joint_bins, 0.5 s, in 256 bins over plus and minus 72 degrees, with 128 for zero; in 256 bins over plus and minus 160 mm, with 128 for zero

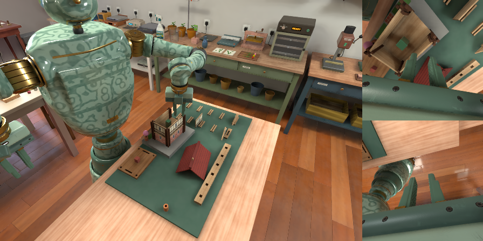R joints 122 76 -99 120 148 -126 75, 374 -360 277, -1 0 -100, 24 -97 0, 24. L joints 78 47 -69 120 130 -130 -112, 402 199 172, -2 1 -100, 76 65 -1, 24. Torso joints 355. Base. Camera 894 -297 710, -53 55 -64, 72 70 1

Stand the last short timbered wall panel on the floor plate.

128 128 128 128 128 128 128 55 133 142 122 129 124 141 173 55 128 128 128 128
